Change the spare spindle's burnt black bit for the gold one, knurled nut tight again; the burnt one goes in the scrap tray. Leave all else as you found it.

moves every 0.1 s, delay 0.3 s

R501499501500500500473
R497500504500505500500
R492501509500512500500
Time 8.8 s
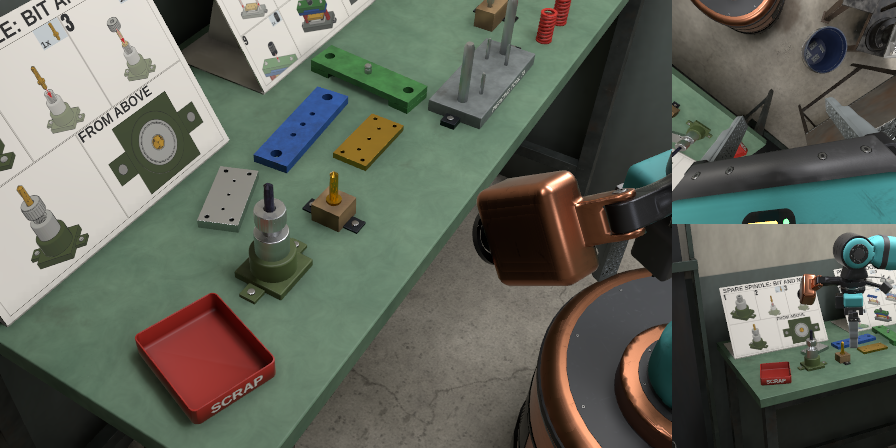C545 R564625352500600500549500413110

R481503519500519500500
R471506529500522500500
R460508538500524500500
R453510544500524500500
R449511548500525501500
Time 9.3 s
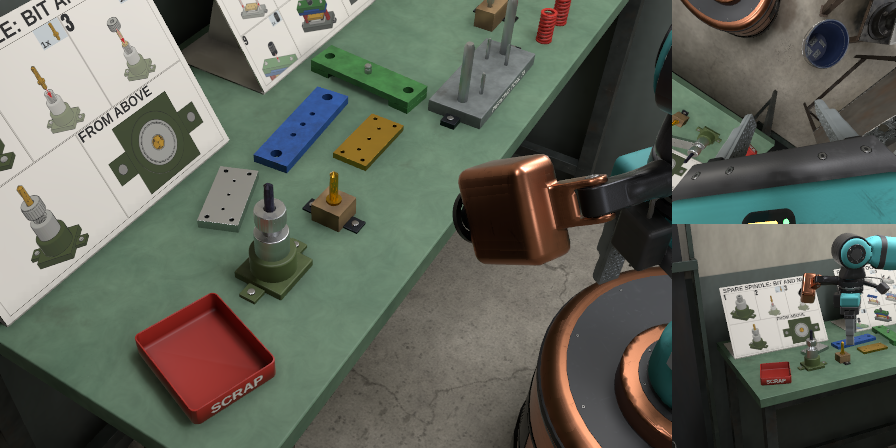C545 R561626355500600500537500407083

R447512550500525501500
R447512551501525501500
R446512551501524500500
R446512551501524500500
R446512551501524501500
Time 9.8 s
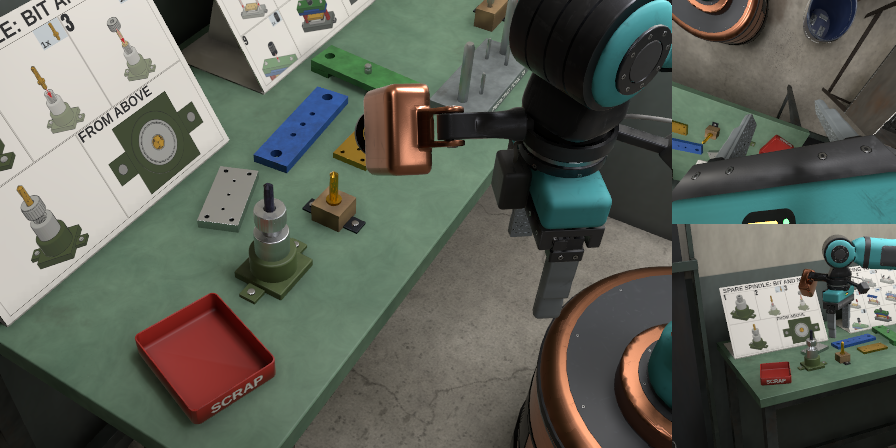C545 R542630372500600499504499400083

R446512552501525501500
R446512551501525501500
R446512551501525501500
R446512551501525501500
R446511551501524500500
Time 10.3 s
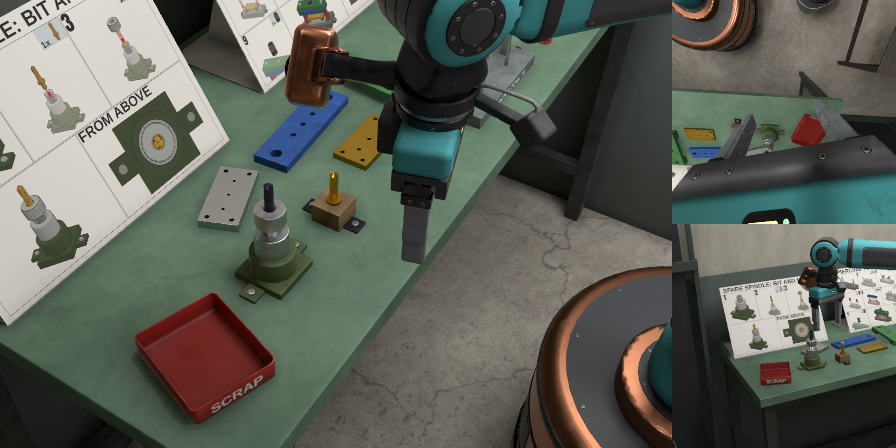C545 R520635391500600500471500404083

R446511551500524500500
R447512549500524500500
R450511547501525501500
R456510541501524501500
R464507534501522501500
